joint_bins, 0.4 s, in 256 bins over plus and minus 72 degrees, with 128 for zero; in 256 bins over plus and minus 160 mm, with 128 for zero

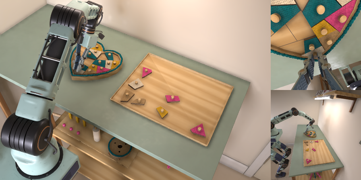R joints -13 58 10 65 5 81 29, 504 228 58, -45 8 -89, -18 -98 0, 13. Torso joints 324. Base. Camera -189 -450 974, 58 30 -75, 50 -87 4

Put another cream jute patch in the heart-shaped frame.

128 128 128 128 128 128 128 51 128 128 128 128
